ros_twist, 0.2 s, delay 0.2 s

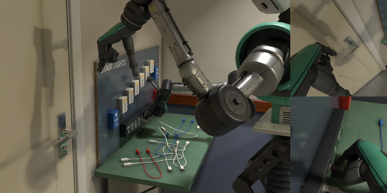R 674 -258 883, 51 28 -81, 12 -96 -25, 0, tips 14 37 124, 16 58 126, 7 45 63, -10 43 56, -22 42 51. L 370 454 1245, 0 0 -100, -100 0 0, 72, tips 15 12 123, 15 -106 124, 6 -44 74, -10 -40 66, -21 -39 60. Base. Camera -162 1220 1389, 49 -84 -23, -86 -50 1

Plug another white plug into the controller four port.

right_twist: {linear: {x: -0.030, y: -0.020, z: -0.001}, angular: {x: 0.00, y: 0.00, z: 0.00}}
right_gripper: {position: 0.000}
right_thumb: {thumb_x: 0.000, thumb_y: 0.000, thumb_z: 0.000}
right_index: {index_x: 0.000, index_y: 0.000, index_z: 0.000}
right_middle: {middle_x: 0.000, middle_y: 0.000, middle_z: 0.000}
right_ring: {ring_x: 0.000, ring_y: 0.000, ring_z: 0.000}
right_little: {little_x: 0.000, little_y: 0.000, little_z: 0.000}
left_twist: {linear: {x: 0.000, y: 0.000, z: 0.000}, angular: {x: 0.00, y: 0.00, z: 0.00}}
left_gripper: {position: 0.072}
left_thumb: {thumb_x: 0.000, thumb_y: 0.000, thumb_z: 0.000}
left_index: {index_x: 0.000, index_y: 0.000, index_z: 0.000}
left_middle: {middle_x: 0.000, middle_y: 0.000, middle_z: 0.000}
left_ring: {ring_x: 0.000, ring_y: 0.000, ring_z: 0.000}
left_little: {little_x: 0.000, little_y: 0.000, little_z: 0.000}
cmd_vel: {linear: {x: 0.001, y: 0.000}, angular: {z: 0.01}}
